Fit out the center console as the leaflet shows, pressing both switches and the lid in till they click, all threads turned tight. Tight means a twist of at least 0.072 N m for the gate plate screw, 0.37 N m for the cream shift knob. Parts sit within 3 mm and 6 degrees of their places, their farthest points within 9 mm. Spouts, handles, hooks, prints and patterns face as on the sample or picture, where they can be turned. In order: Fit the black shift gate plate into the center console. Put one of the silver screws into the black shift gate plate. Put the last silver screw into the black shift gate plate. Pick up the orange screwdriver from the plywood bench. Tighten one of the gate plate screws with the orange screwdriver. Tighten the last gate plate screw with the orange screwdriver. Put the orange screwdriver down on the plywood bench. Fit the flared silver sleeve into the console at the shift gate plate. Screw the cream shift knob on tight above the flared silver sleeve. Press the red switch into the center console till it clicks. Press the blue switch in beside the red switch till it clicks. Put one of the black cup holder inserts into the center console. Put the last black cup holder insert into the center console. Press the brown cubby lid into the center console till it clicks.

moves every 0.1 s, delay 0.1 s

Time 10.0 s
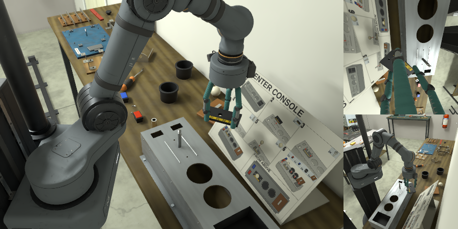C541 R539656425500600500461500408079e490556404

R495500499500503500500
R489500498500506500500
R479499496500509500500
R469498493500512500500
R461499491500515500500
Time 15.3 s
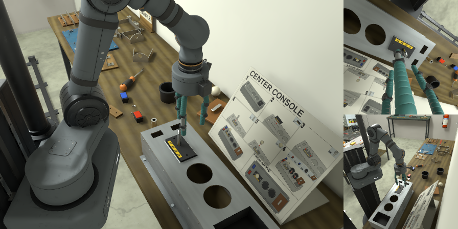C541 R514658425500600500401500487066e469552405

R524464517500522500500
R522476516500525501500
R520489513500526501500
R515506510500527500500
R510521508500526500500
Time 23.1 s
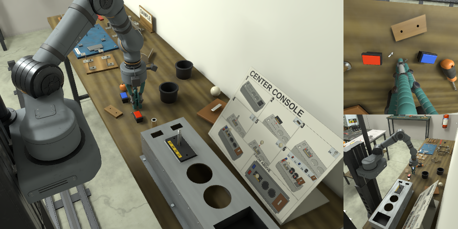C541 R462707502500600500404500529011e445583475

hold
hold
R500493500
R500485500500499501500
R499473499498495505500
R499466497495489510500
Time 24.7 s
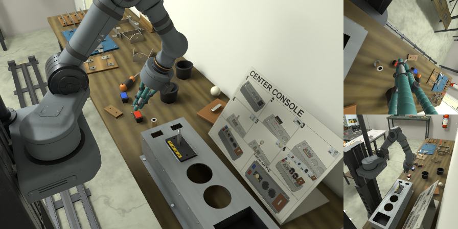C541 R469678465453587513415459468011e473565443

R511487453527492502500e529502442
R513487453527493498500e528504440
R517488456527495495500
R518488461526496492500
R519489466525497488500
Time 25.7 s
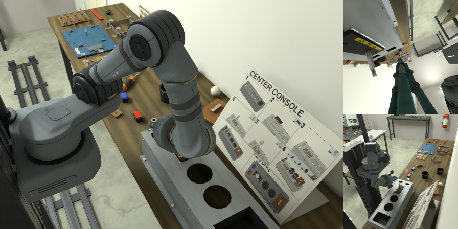C541 R489665423466554577424532444011e494571382

R528494481516505476500
R529496481514507475500
R527501483511508475500
R522506486509508474500
R517510490507509473500
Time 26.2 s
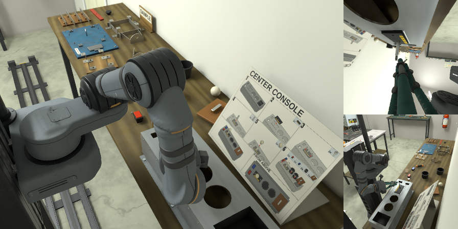C541 R504663413497538592444576467011e493579361

R513513492505510474500
R509517495503511474500
R506520497501510475500
R503517499500508481500
R501513499499505488500
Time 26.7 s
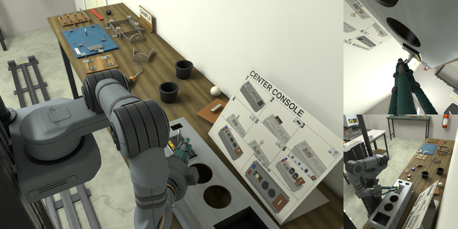C541 R511671409529521593484597483011e486596345

R500507500e493508500
R500502500499500499500
hold
R500500500
hold
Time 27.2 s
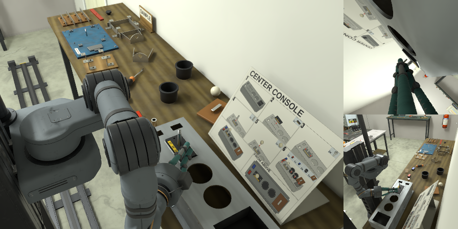C541 R511674409536518592494598483011e483602343

R501500501
R501501502499500500500
R501502502
R500503500
hold
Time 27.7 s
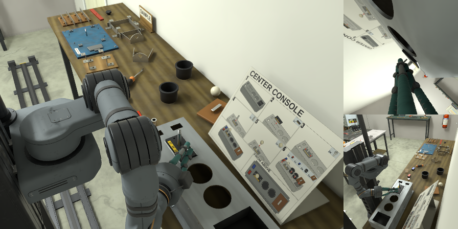C541 R512675409536519592494598482011e484602344

R500501500
hold
hold
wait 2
R500502500
R500504500
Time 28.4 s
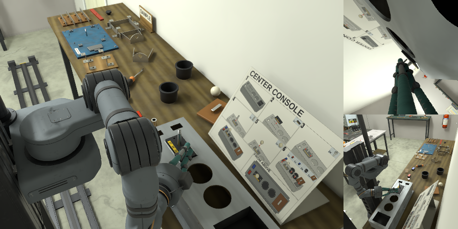C541 R512675409536519592494598482011e484602344

R501504500
R501504500
R500504500
R500503500
R500503500
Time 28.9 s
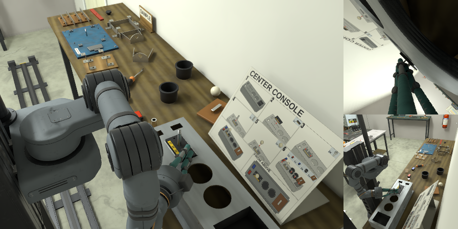C541 R512678409536519592494598482011e484604343

hold
R500502500
R500502500
R500502500
R500500500
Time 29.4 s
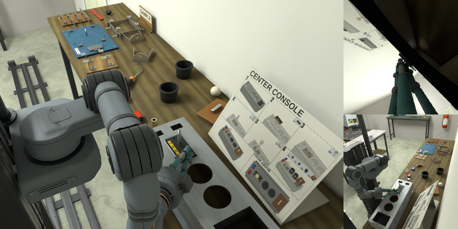C541 R512679409536519592494598482011e484606343

hold
hold
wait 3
R500499500500500500508
R500498500
hold
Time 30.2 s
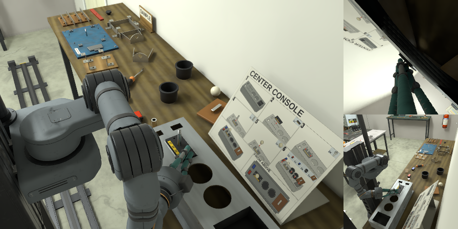C541 R512678409536519591494598482012e484605343

hold
hold
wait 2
R500494500
R500486500500499501500
R498476501498491504500
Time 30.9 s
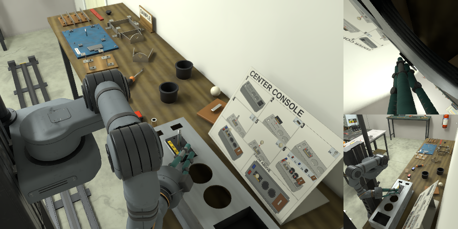C541 R512678409536519592494598482019e484604343

R497467501496483507517
R498463501494478510500
R497463501492476510500
R494470503491476509500
R492477506490477509500
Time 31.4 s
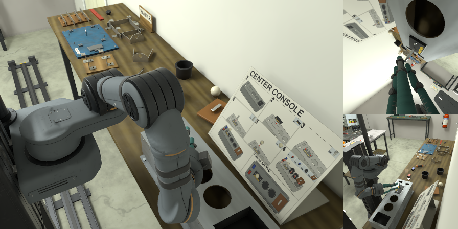C541 R511660410503532595488594469032e494582358

R489484511489477508500
R486491516488477507500
R483498522487477505500
R479505527486477503500
R476512532485478501500
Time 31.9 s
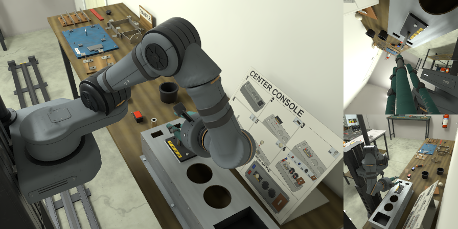C541 R504652416459550576495582443036e501571381

R474517535485480500500
R473520537485480498500
R474522536485479496500
R475522535486479493500
R475522535487481491500e470498558
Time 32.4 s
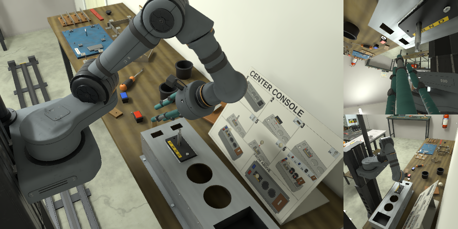C541 R490662435437568537524562425036e497568413

R475522536488481489500
R476522536489482487500
R477522537491482486500
R477522537494483486500
R477522537496483485500
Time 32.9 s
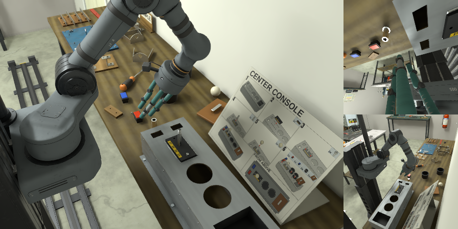C541 R476675455447585497561536430036e479567443

R477522537498484485500
R477522538500486486500
R477522538502488488500
R478522538503489489500
R479522537505488489500
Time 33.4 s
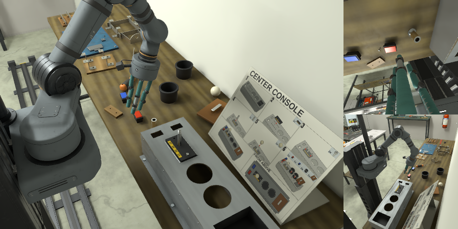C541 R463687476473595483585515450036e458570463

R481522533508486489500
R485520527509484489500e466506509
R492515515508487491500
R498508506506492494500
hold
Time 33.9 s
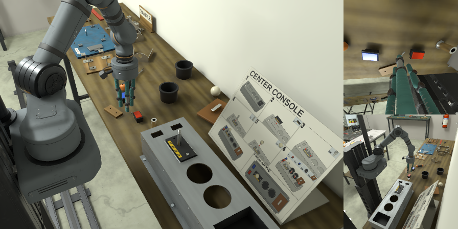C541 R453698492496599491597501475036e441574472

R501501500501499500500
hold
hold
R501500499500500500482
R502502500
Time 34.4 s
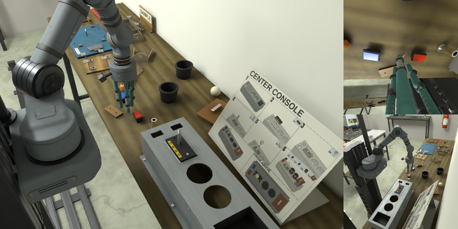C541 R453699492498600493598500478036e440574472

R502503500
R502504501
R503504501
R503505501500501500500
R503505501
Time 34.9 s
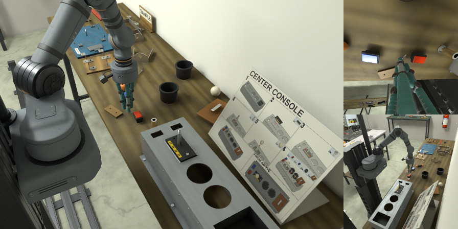C541 R455701492498600493598500478018e441576472

R502505500
R501505500
R501505500
R501505500
R500505500
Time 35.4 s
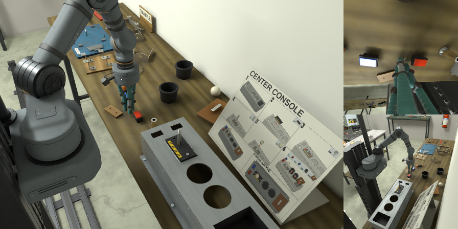C541 R456704492498600493597500477018e443578474

R500505500
R500504500
R500502500
R500501500
R500502499
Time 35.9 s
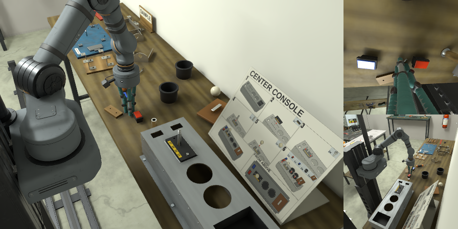C541 R456706492498600493597500477018e443579475

R500502500
R500500500
hold
hold
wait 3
R499500500499500499490
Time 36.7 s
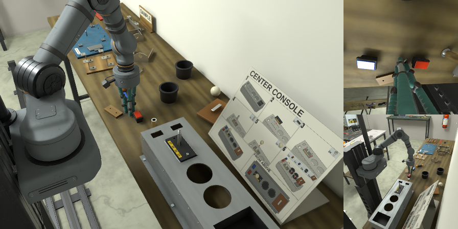C541 R456706492498600494597500477018e443580475

R499501500
hold
hold
hold
hold
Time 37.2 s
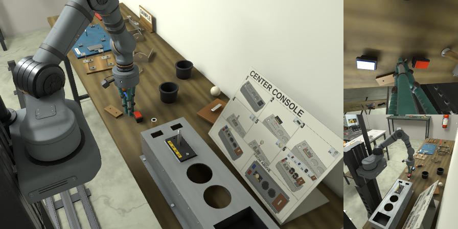C541 R455706492499600493597499477011e443580475

hold
R499500500500500500504
hold
R500500500
hold
R500497500
R500491500
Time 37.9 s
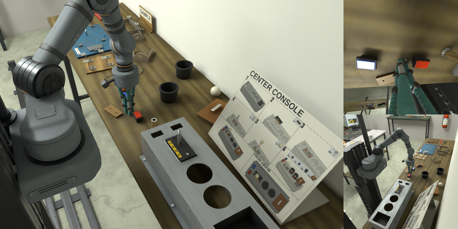C541 R455706492499600493597499477011e442580475

R500484499497496502500
R500478498492488505500
R502478496488481507500
R505483492486479508500
R509486486485479509500
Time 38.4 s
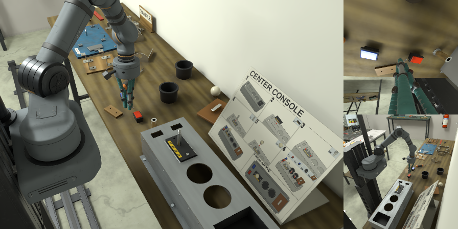C541 R456697491495598482600503493011e443576475

R514486480485479511500
R520484473485479512500
R526482467485480512500
R528481464485482512500
R528482463486484513500
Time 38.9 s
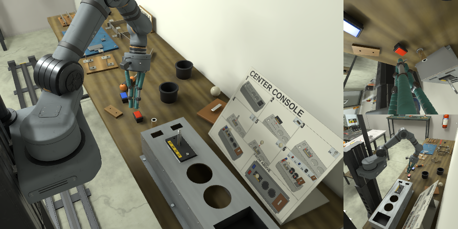C541 R465688479490588453592526528011e454579479

R528484463485484514500
R527484464484484515500
R527484464484485517500
R528483463484487518500
R530483461484489518500
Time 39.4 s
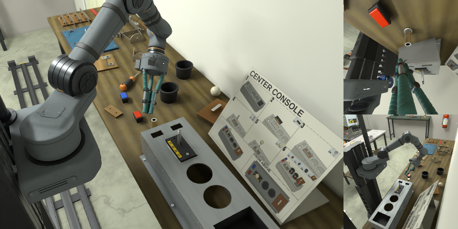C541 R478680462487571430573555541011e469585479

R531483461486492517500
R531484460487495518500
R531487459486496520500
R527494464487498521500
R521502472488501523500
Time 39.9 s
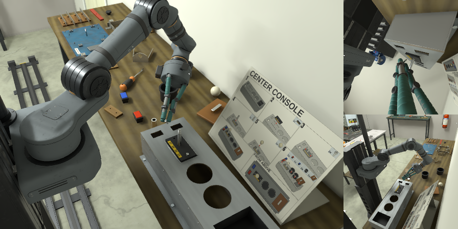C541 R497670439478541411539587530011e488596474

R513509482490503520500
R505513492494502512500
R500511498498501506500
hold
hold
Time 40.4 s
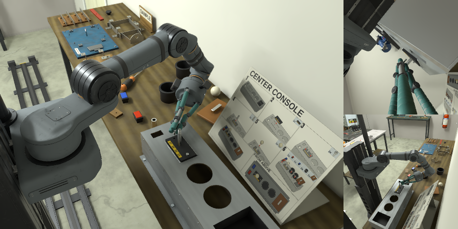C541 R503674431466519408512598516011e501616470

hold
R501501500
R501501500499500500500
R500502499
R500503499
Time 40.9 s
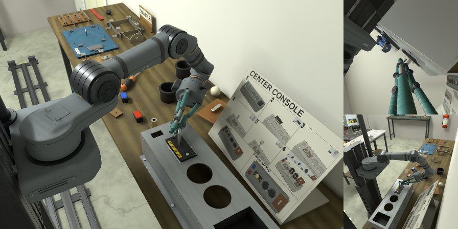C541 R503674431466519408512598516011e501617470

hold
hold
hold
R500501500
R499503500
R499504501
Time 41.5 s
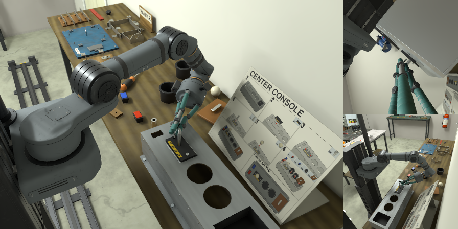C541 R503675430466519408512598515011e501618470

R500504501
R500504500
R500504499
R501503500
R501503500
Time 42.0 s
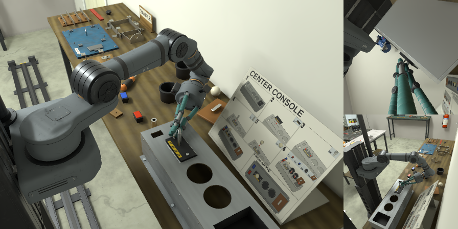C541 R503677430466519408512598515011e501620470

R500502500
R500502500
R500502500
R500502500
R500500500
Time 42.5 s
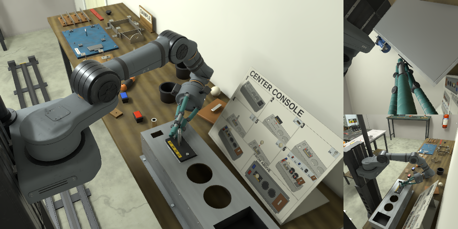C541 R503678431466519408512598515011e501621470

hold
hold
hold
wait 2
R500499500500500499510
R500498500500500499508
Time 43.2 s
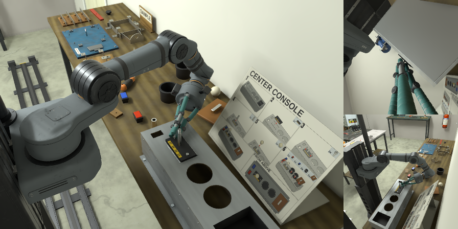C541 R503678431466519408513598515011e501621470

R500498500500500500500
hold
hold
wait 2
R500494500
R500488501500498500500
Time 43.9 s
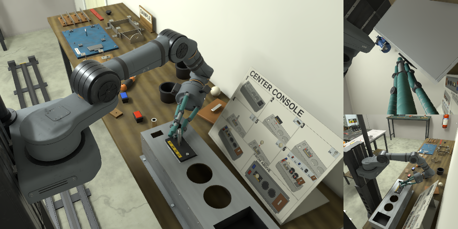C541 R503678431466519408513598515019e501620470

R503486507499490499500
R507486514498481497531
R511490526497477497500
R515495535497476497500
R514498538497475497500
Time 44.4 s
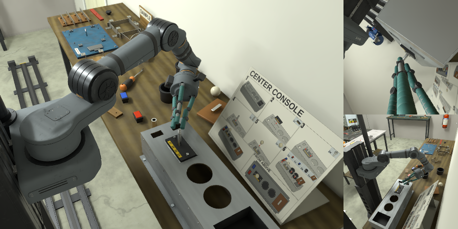C541 R506671437489518402512598516023e491614477

R511499539498473497500
R507500543499472497500
R504500545499472498500
R502501543499473499500
R500502540499473499500
